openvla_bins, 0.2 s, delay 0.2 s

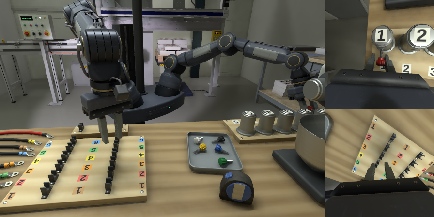R -132 71 499, -1 91 41, -76 26 -60, 27. L 595 23 768, 26 97 0, -97 26 1, 27. Camera 1231, 1 -91 -41

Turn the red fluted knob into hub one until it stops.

128 128 128 128 128 128 63 124 120 124 128 128 128 59
